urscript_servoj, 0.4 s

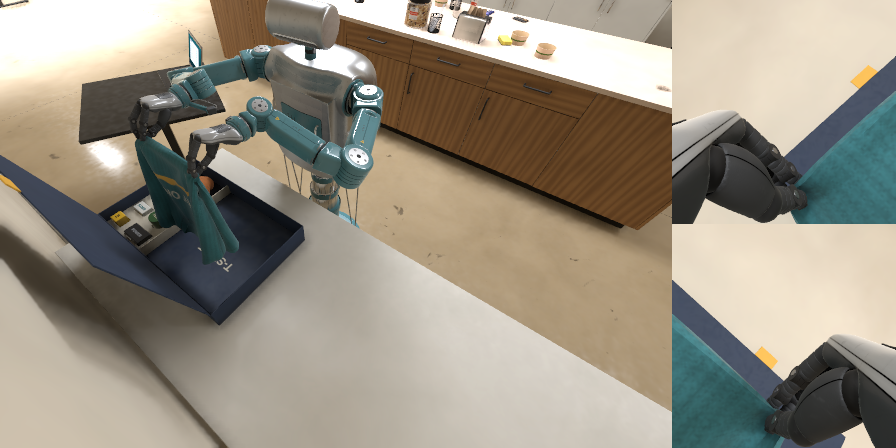R joints 90 31 -66 111 11 -82 68, 620 -112 477, 74 0 -67, 67 0 74, 0, tips 12 36 125, 21 50 126, 3 52 126. L joints 90 31 -67 110 12 -81 69, 620 108 477, 74 -1 -67, -67 0 -74, 0, tips 15 -35 125, 22 -49 125, 3 -49 127. Torso joints 345. Base. Camera 861 723 980, -50 -37 -78, -61 79 1
servoj([1.5654, 0.5480, -1.1570, 1.9318, 0.1962, -1.4225, 1.1831]) # right
rq_move(255) # right
set_thumb([0.012, 0.036, 0.125]) # right
set_index([0.021, 0.050, 0.126]) # right
set_middle([0.003, 0.052, 0.126]) # right
servoj([1.5787, 0.5444, -1.1731, 1.9249, 0.2037, -1.4137, 1.1968]) # left
rq_move(255) # left
set_thumb([0.015, -0.035, 0.125]) # left
set_index([0.022, -0.049, 0.125]) # left
set_middle([0.003, -0.049, 0.127]) # left
set_torso([0.345])
set_base([0.000, 0.000, 0.0000])

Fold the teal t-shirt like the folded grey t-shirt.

servoj([1.5495, 0.5131, -1.1649, 1.8215, 0.1673, -1.3393, 1.1752]) # right
set_thumb([0.018, 0.067, 0.111]) # right
set_index([0.019, 0.031, 0.116]) # right
set_middle([0.005, 0.041, 0.120]) # right
servoj([1.5609, 0.5222, -1.1772, 1.8218, 0.1805, -1.3252, 1.1851]) # left
set_thumb([0.019, -0.067, 0.111]) # left
set_index([0.019, -0.031, 0.116]) # left
set_middle([0.005, -0.037, 0.119]) # left
set_base([0.000, 0.000, -0.0003])
